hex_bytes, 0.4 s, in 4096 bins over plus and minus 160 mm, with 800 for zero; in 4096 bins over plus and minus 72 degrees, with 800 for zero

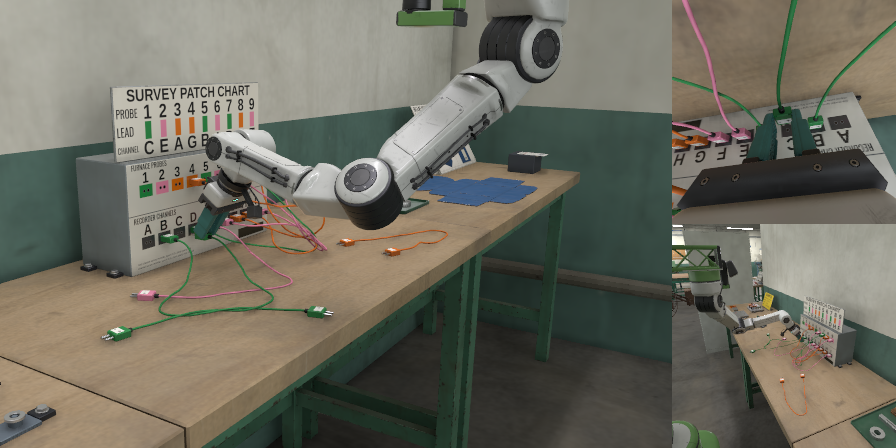R -272 363 1396, -48 82 30, -52 1 -86, 24. Base. Camera 449, 1 24 97, 100 -2 0

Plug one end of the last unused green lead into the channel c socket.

71D7FA8B1800800800FFF800800800
